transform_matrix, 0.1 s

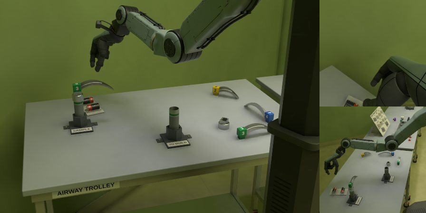R 858 -1 163, 7 33 -94, 98 -21 0, 21, tips 20 28 148, 20 84 150, 8 53 89, -13 48 80. Base. Camera -537 802 697, 71 -57 -41, -63 -77 -1
matrix: 0.198 0.977 0.074 0.858 0.919 -0.212 0.332 -0.001 0.340 0.002 -0.940 0.163; gripper: 0.021; thumb: 0.020 0.028 0.148; index: 0.020 0.084 0.150; middle: 0.008 0.053 0.089; ring: -0.013 0.048 0.080
base: 0.000 0.000 0.000

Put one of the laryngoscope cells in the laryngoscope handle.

matrix: 0.198 0.977 0.074 0.858 0.919 -0.212 0.331 -0.001 0.340 0.003 -0.941 0.157; thumb: 0.019 0.028 0.149; ring: -0.013 0.049 0.080
